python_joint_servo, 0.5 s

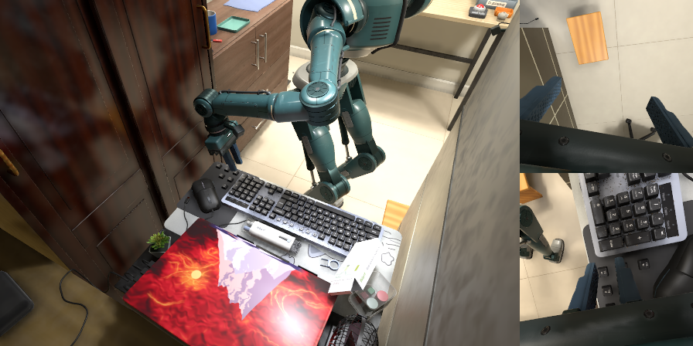R joints 76 47 116 105 -75 -99 4, 51 -581 64, 32 12 -94, 35 -94 0, 23. L joints -43 136 29 109 117 -60 40, 432 279 189, 0 0 -100, 0 100 0, 110. Torso joints 357. Base. Camera 615 -993 753, -51 46 -72, 67 74 0
right.servo_j([1.318, 0.813, 2.017, 1.836, -1.308, -1.723, 0.075])
right.gripper.move(0.023)
left.servo_j([-0.745, 2.377, 0.507, 1.907, 2.035, -1.045, 0.702])
left.gripper.move(0.110)
torso.move(0.357)
base.move(0.000, 0.000, 0.000)

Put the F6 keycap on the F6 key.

right.servo_j([1.290, 0.945, 2.133, 1.762, -1.343, -1.632, 0.002])
left.servo_j([-0.747, 2.378, 0.506, 1.907, 2.033, -1.042, 0.703])
torso.move(0.358)
